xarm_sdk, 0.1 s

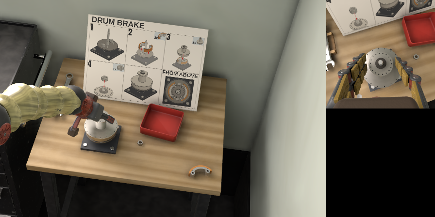R 595 63 121, 55 6 -83, 10 -99 0, 64. Base. Camera -323 -588 1447, 60 28 -75, 49 -87 7
arm.set_servo_cartesian([594.7, 63.1, 121.0, -180.0, -33.7, 5.9])
arm.set_gripper_position(415)
base.move(0.0, 0.0, 0.0)

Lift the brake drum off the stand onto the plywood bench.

arm.set_servo_cartesian([594.6, 63.3, 121.4, -179.9, -33.8, 5.9])
arm.set_gripper_position(168)
